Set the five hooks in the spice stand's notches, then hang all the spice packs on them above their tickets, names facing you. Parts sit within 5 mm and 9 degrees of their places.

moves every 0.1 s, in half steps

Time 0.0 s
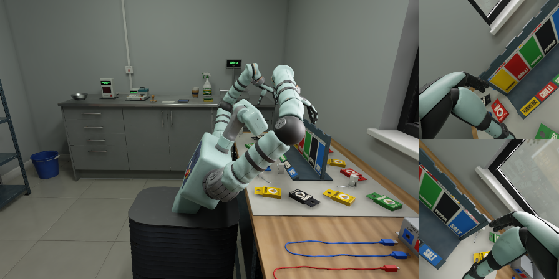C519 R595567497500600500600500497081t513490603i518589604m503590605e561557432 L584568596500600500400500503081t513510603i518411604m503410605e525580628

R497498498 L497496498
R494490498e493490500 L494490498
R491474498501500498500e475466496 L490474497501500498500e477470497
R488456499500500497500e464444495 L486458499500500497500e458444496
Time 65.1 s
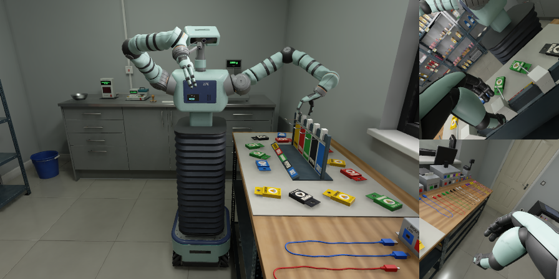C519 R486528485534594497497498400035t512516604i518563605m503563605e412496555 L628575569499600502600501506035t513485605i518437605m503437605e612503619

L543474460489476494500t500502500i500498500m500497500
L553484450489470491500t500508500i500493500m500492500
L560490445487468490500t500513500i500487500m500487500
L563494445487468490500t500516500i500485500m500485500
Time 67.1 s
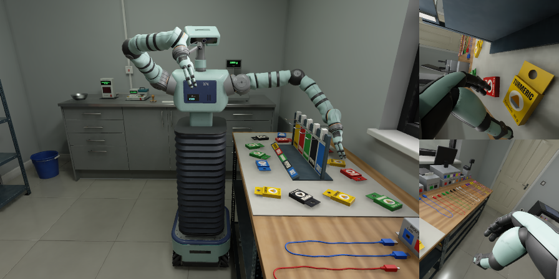C519 R487528485534594497497498400035t512516604i518563605m503563605e412496555 L666619534540589481540502591071t513503605i518420605m503419605e622532604

hold
hold
L498496503
L498498503
L498504503
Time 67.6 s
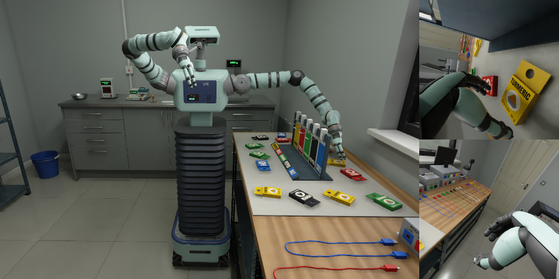C519 R486528485534594497497498400035t512516604i518563605m503563605e412496555 L666621534541589480539502592071t513503605i518420605m503419605e622533604

L499510502
L499520502
L496530502t500499500i500503500m500502500
L498530503t500496500i500505500m500505500
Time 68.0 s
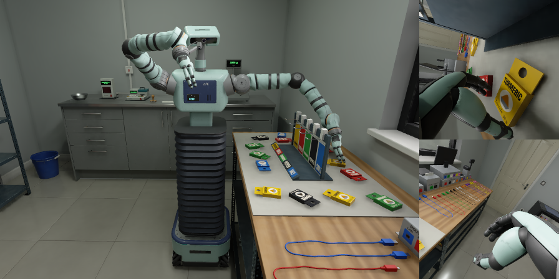C519 R486528485534594497497498400035t512516604i518563605m503563605e412496555 L666626534541589480539502592070t513503605i518420605m503420605e623537603

L498524503i500505500
L498514503500500500500i500505500m500505500
L496508502t500497500i500505500m500505500
Li500505500m500505500
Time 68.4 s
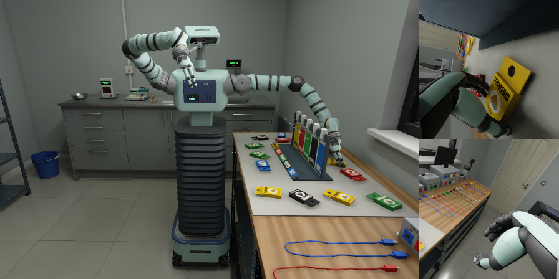C519 R487528485534594497497498400035t512516604i518563605m503563605e412496555 L666631534541589481539502592060t513498605i518427605m503426605e623541602

Lt500497500i500505500m500505500
L498496503t500497500i500505500m500505500
Li500505500m500505500
Lt500501500i500501500m500501500
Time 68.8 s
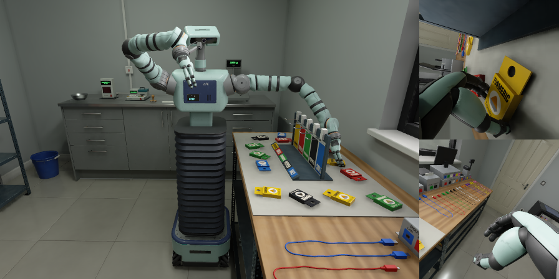C519 R486528485534594497497498400035t512516604i518563605m503563605e412496555 L666631534541589481539502592053t513497605i518431605m503431606e623541602

Lt500496500i500502500
Lt500490500i499505500m500501499
Lt500486500i499507500m500503499
L498494503t500488500m500504499
L498486503t501488499i500509499m500505499
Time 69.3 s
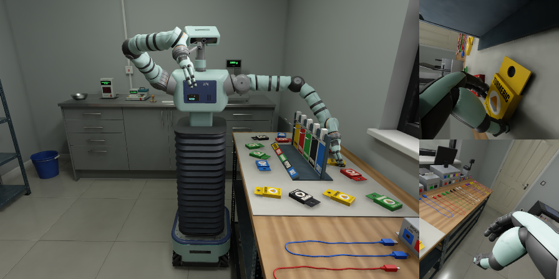C519 R487528485534594497497498400035t512516604i518563605m503563605e412496555 L666631534541589481539502592051t513495605i517431606m503431605e623541602

L496474502
L494458501500504503500
L489446501501510506500
L483438502501518508500
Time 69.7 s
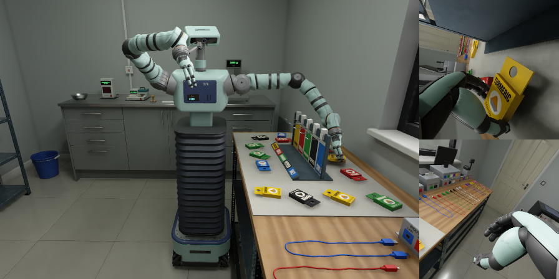C519 R487528485534594497497498400035t512516604i518563605m503563605e412496555 L665623534539590479543502590051t513496604i518432605m503432605e622535603

L479434501503526512500
L474432501505530514500
L472432501505532516500
L472430501505534516500
